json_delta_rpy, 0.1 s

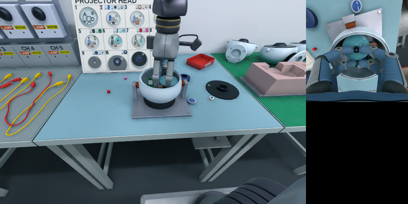R 664 127 843, 1 2 -100, -98 22 0, 11, tips 18 -14 130, 18 12 131, -18 10 130, -18 -10 130. Base. Head -4 43. Camera 317 184 1071, 73 -5 -68, -7 -100 0

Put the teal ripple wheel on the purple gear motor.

{"arm": {"grip": 0.00, "index": {"index_x": 0.0, "index_y": -0.6, "index_z": -1.0}, "middle": {"middle_x": 0.0, "middle_y": -1.5, "middle_z": 0.0}, "ring": {"ring_x": 0.0, "ring_y": 1.5, "ring_z": 0.0}}}
